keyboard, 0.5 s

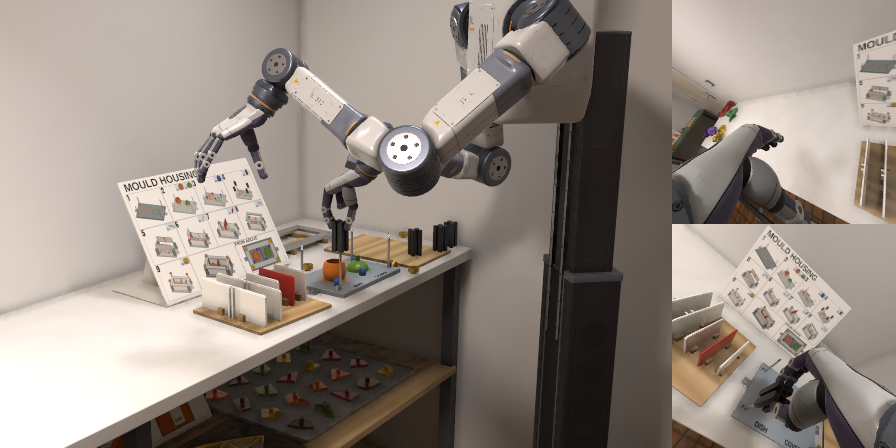R 9 496 1947, -1 100 2, -82 -2 57, 22, tips 15 28 124, 23 65 125, 6 65 125, -10 42 56, -22 42 51. L -199 325 1663, 0 100 0, 99 0 14, 96, tips 15 12 123, 21 -106 124, 4 -106 125, -13 -107 122, -28 -104 102. Base. Camera 666, 0 25 97, 100 0 0

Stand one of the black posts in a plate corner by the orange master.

R> f10 x15
